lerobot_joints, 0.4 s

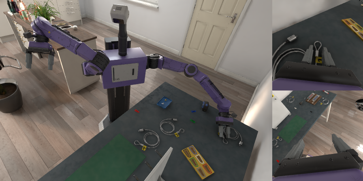R joints 125 -16 -133 118 148 -160 157, 251 -487 430, 63 -21 -75, -27 -96 4, 94. L joints 97 55 38 43 28 -48 101, 683 547 18, 75 -33 -57, -40 -92 0, 32. Torso joints 654. Base. Camera 1029 -244 886, -70 27 -66, 30 95 6
{"right_j1.pos": 124.5, "right_j2.pos": -15.6, "right_j3.pos": -133.0, "right_j4.pos": 117.7, "right_j5.pos": 147.7, "right_j6.pos": -160.1, "right_j7.pos": 157.2, "right_grip.pos": 100, "left_j1.pos": 96.8, "left_j2.pos": 55.0, "left_j3.pos": 38.1, "left_j4.pos": 43.1, "left_j5.pos": 28.4, "left_j6.pos": -47.8, "left_j7.pos": 101.3, "left_grip.pos": 34, "t1.pos": 654.3, "forward.pos": 0.0, "left.pos": 0.0, "turn_left.pos": 0.0}

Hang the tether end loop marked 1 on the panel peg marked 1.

{"right_j1.pos": 124.4, "right_j2.pos": -15.8, "right_j3.pos": -133.0, "right_j4.pos": 117.7, "right_j5.pos": 147.6, "right_j6.pos": -160.1, "right_j7.pos": 157.4, "right_grip.pos": 100, "left_j1.pos": 96.6, "left_j2.pos": 54.6, "left_j3.pos": 37.9, "left_j4.pos": 42.6, "left_j5.pos": 28.3, "left_j6.pos": -47.8, "left_j7.pos": 101.6, "left_grip.pos": 0, "t1.pos": 654.1, "forward.pos": -0.2, "left.pos": 0.0, "turn_left.pos": 0.0}
